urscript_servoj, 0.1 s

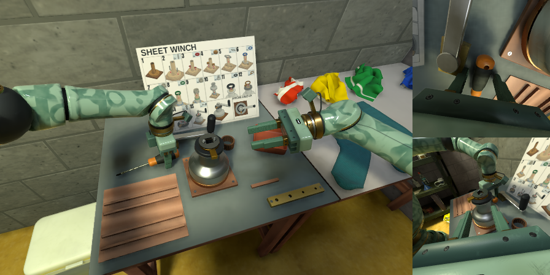R joints 72 41 -70 81 -57 71 -104, 540 -79 939, -11 96 -27, 99 11 0, 44. L joints 97 26 -109 77 -115 87 -34, 563 180 795, -4 7 -100, -86 -51 0, 56. Torso joints 260. Base. Head 6 46. Camera 179 8 1297, 70 7 -72, 10 -100 0
servoj([1.2598, 0.7173, -1.2291, 1.4052, -0.9907, 1.2329, -1.8201]) # right
rq_move(153) # right
servoj([1.6899, 0.4592, -1.9100, 1.3375, -1.9999, 1.5131, -0.5927]) # left
rq_move(126) # left
set_torso([0.260])
set_base([0.000, 0.000, 0.0000])
set_head([0.0996, 0.7969])

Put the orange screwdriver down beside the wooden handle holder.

servoj([1.2599, 0.7163, -1.2293, 1.4035, -0.9909, 1.2337, -1.8207]) # right
servoj([1.6905, 0.4566, -1.9100, 1.3321, -2.0006, 1.5131, -0.5947]) # left
rq_move(124) # left
set_base([0.000, 0.000, -0.0001])
set_head([0.1021, 0.7975])
